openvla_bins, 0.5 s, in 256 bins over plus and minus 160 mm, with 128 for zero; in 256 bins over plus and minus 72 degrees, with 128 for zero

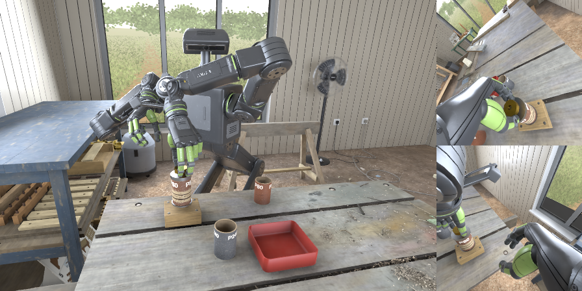R -216 -18 810, 38 92 -3, -64 24 -73, 34, tips 15 22 124, 24 72 125, 6 71 125, -10 40 66, -22 39 60. L -101 62 686, -2 94 33, -48 -30 83, 35, tips 15 -22 125, 24 -67 126, 6 -76 125, -10 -40 66, -21 -39 60. Base. Camera 441, 2 -95 -33

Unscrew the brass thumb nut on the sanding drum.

128 128 128 128 128 128 92 128 128 128 128 128 128 128 128 128 128 128 128 128 128 128 126 129 127 128 101 119 36 130 117 124 127 136 126 128 134 126 128 128 124 128 127 123 128 128 128
